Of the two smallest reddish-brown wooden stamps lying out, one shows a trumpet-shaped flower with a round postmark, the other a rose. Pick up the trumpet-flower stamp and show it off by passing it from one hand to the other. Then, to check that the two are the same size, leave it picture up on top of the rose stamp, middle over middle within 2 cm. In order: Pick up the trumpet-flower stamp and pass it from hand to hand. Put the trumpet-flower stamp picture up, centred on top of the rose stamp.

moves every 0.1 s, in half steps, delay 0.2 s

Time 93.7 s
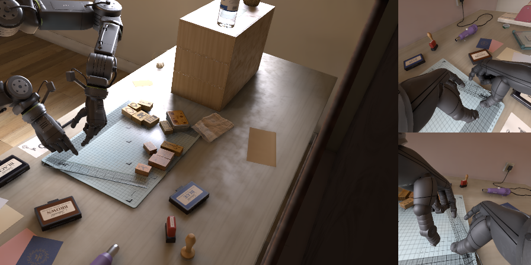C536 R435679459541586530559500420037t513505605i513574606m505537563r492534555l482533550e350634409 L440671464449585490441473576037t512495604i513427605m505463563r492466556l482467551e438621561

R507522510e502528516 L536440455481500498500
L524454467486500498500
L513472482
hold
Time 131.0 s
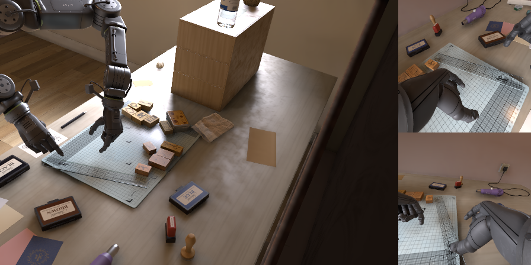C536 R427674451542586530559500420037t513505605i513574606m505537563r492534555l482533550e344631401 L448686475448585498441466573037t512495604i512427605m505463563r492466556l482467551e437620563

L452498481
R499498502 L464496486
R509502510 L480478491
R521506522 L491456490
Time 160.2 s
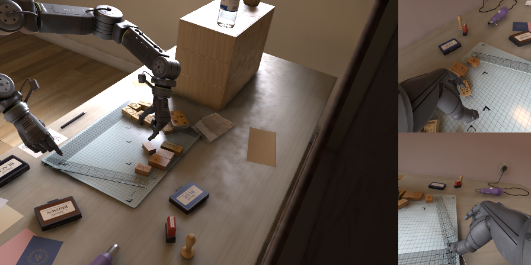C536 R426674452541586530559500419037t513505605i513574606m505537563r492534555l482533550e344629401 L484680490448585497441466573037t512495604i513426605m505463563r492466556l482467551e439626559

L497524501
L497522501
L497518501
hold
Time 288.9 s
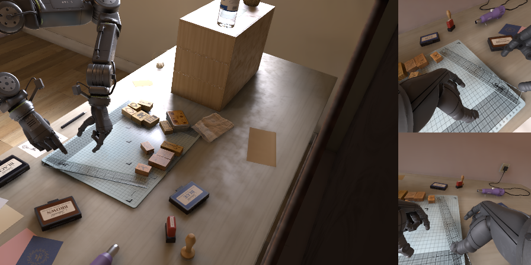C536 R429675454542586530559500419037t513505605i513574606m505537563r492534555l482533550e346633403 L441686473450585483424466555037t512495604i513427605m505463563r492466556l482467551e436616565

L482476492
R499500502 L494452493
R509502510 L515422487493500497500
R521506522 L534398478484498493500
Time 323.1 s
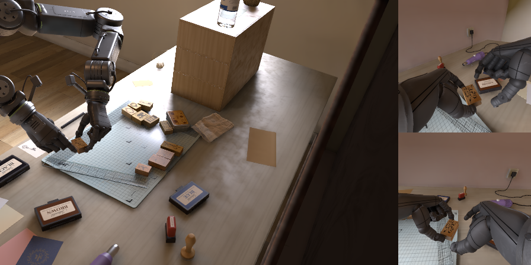C536 R437661441545580540567500425037t513505605i512573605m505536562r492534554l482532550e340632398 L447667448460583461431501572024t513486604i512437605m505462553r491465547l482465543e440627557

R483468490 L598530531505454498500
R490480493 L600536531505452498500
L596538530503452497500
L583538526503456497500
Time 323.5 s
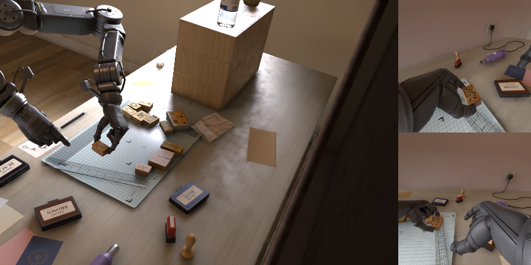C536 R434655439545580540567500425037t513505605i512573605m505536562r492534555l482532550e338629395 L461671452470584455417499555024t513486604i512437605m505462553r491465547l482465543e439626559

L565534520503462497500
L545528516503470497500
L530520511503478499500
L516512507501486498500
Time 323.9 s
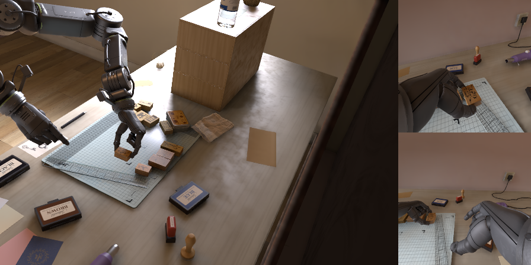C536 R434654439545580540567500425037t513505605i512573605m505536562r492534555l482532550e337629394 L474677456481585451406499535024t513486604i512437605m505462553r491465547l482465543e439628558

hold
hold
L498498499
hold
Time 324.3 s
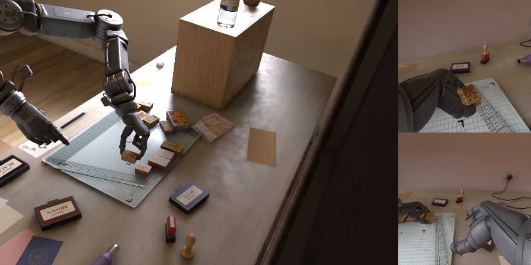C536 R434654439545580540567500425037t513505605i512573605m505536562r492534555l482532550e337629394 L478679457485585450404499528024t513486604i512437605m505462553r491465547l482465543e440629557

hold
L507500503
L517502506
L527508508501500498500e502502495
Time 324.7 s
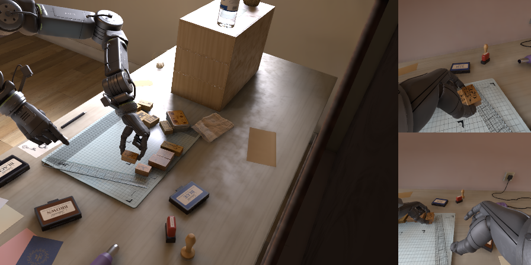C536 R434654439545580540567500425037t513505605i512573605m505536562r492534555l482532550e337629394 L478679457485585450404499527024t513486604i512437605m505462553r491465547l482465543e440630557

L533512510e503502493
L535518511502500496500
L535522511500500496500
L529526509
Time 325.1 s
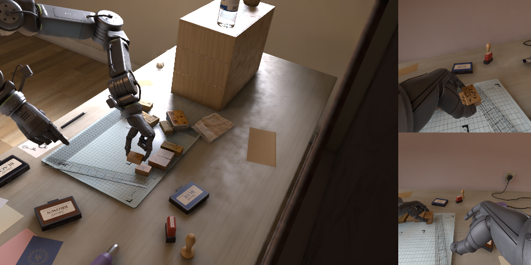C536 R434654439545580540567500425037t513505605i512573605m505536562r492534555l482532550e337629394 L482681458486586450404500527024t513486604i512437605m505462553r491465547l482465543e440630557

L519528506
L511526505
L505520502t501485497i502515497
L502514501t500495499i501505499
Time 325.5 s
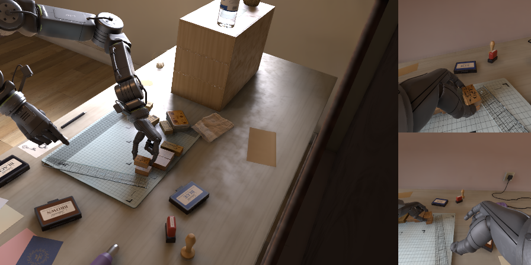C536 R434654439545580540567500425037t513505605i512573605m505536562r492534555l482532550e337629394 L487685460487586450404501528024t513486604i512437605m505462553r491465547l482465543e440631556

Lt500501500i500499500
Lt500501500i500499500
L496498500t500502500i500498500
Lt500502500i500498500
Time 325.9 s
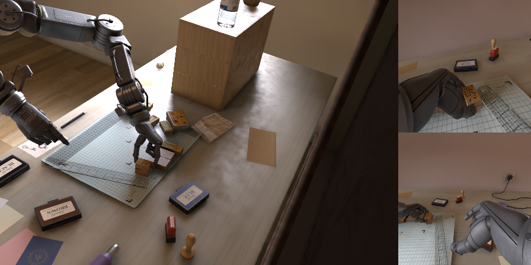C536 R434654439545580540567500425037t513505605i512573605m505536562r492534555l482532550e337629394 L488688460487586450404501528026t512487604i512436605m505462553r491465547l482465543e440633555

Lt500505500i500494500m500500501r500500501l500500501
Lt500504500m500501505r500501504l501502502
Lm500502506r500501503l500501503
Li500499500m500501506r500501506l501502504
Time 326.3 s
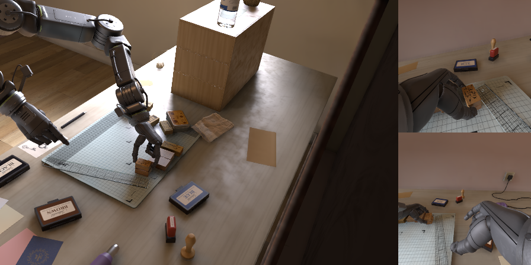C536 R434654439545580540567500425037t513505605i512573605m505536562r492534555l482532550e337629394 L487688460487586450404501528031t512491604i512432605m505462553r491465548l481465543e440633555

L497496501t500502500i500498500m500500505l500500505
L497486501t500503500i500497500
L499474502r500500502
L499450506m500500501
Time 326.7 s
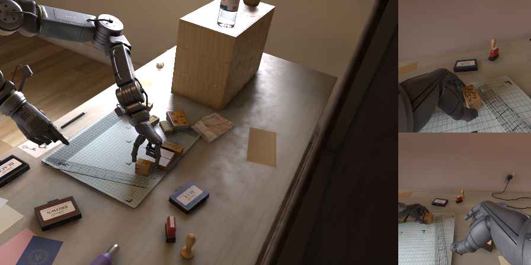C536 R434654439545580540567500425037t513505605i512573605m505536562r492534555l482532550e337629394 L487687460487586450404501528034t512493604i512429605m505464560r491466554l482467548e440633555

L501430512m500500501
L503416519
L504412521
L503420523
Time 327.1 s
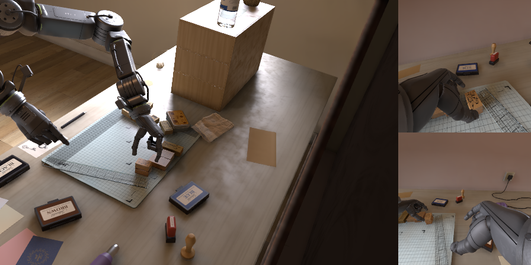C536 R434654439545580540567500425037t513505605i512573605m505536562r492534555l482532550e337629394 L488680461487586450404502527037t512495604i512426605m505464562r491466555l482467549e440630557

L502434521
L501456513
L499474506
hold
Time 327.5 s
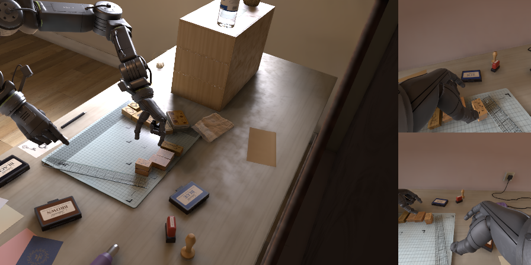C536 R434654439545580540567500425037t513505605i512573605m505536562r492534555l482532550e337629394 L489668464487586450404502527038t512495604i512426605m505463562r491466555l482467549e439623560

L497494501
hold
hold
hold
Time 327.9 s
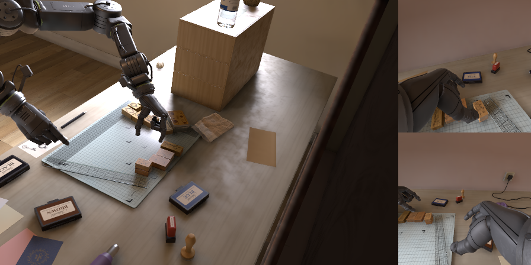C536 R434654439545580540567500425037t513505605i512573605m505536562r492534555l482532550e337629394 L489666465487586450404501527038t512495604i512426605m505463562r491466555l482467549e439621561

hold
hold
hold
hold
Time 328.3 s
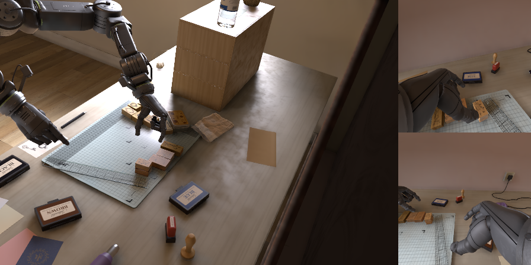C536 R434654439545580540567500425037t513505605i512573605m505536562r492534555l482532550e337629394 L489666465487586450404501527038t512495604i512426605m505463562r491466555l482467549e439621561

hold
hold
hold
hold
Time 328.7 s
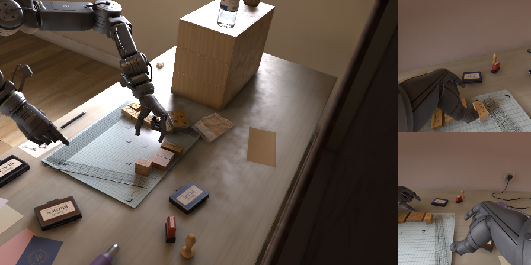C536 R434654439545580540567500425037t513505605i512573605m505536562r492534555l482532550e337629394 L489666465487586450404501527038t512495604i512426605m505463562r491466555l482467549e439621561

done
